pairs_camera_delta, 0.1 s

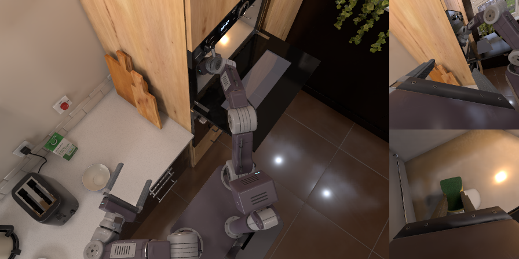R 19 -322 1345, -39 -29 88, 82 -53 19, 37. L -206 157 968, 31 -81 50, 71 54 45, 110. Camera 1554, -1 -36 -93

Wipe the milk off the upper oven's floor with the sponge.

R: position x=+25 y=-14 z=+8 rotation rx=-0.1 ry=+0.1 rz=+0.0 grip=-2 | L: position x=+0 y=+0 z=+0
